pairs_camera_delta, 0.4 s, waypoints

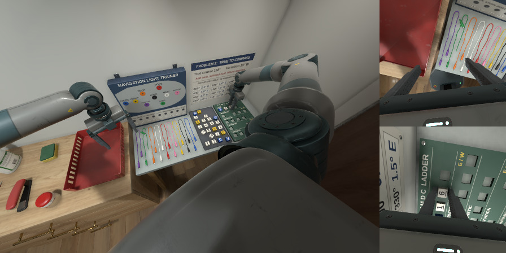R 326 -157 1000, 0 58 81, 31 78 -55, 33. L -327 54 611, 0 58 81, 74 -55 39, 128. Base. Camera 751, 0 -58 -81

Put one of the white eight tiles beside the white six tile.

R: position x=-6 y=-6 z=-24 rotation rx=-0.1 ry=-0.9 rz=-1.2 | L: position x=+0 y=+0 z=+0 rotation rx=+0.1 ry=-0.1 rz=+0.0 | base forward=+0 left=+0 turn_left=+0.0
